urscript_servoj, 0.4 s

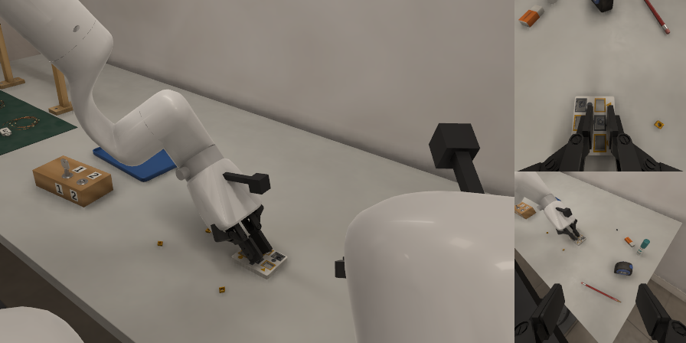R joints -15 -62 -14 160 41 64 -82, 353 -328 274, 58 56 -59, 70 -72 -1, 89. L joints 40 18 -11 126 83 39 -124, 489 -7 39, 7 -70 -71, -99 -10 0, 18. Camera 9 -445 556, 64 58 -50, 68 -73 2
servoj([-0.2682, -1.0748, -0.2485, 2.7950, 0.7215, 1.1224, -1.4271]) # right
rq_move(0) # right
servoj([0.6942, 0.3066, -0.1941, 2.1967, 1.4416, 0.6784, -2.1577]) # left
rq_move(204) # left

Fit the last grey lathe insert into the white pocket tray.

servoj([-0.2675, -1.0730, -0.2486, 2.7945, 0.7220, 1.1214, -1.4277]) # right
servoj([0.6741, 0.3873, -0.2000, 2.0128, 1.3762, 0.7084, -2.0286]) # left
rq_move(170) # left
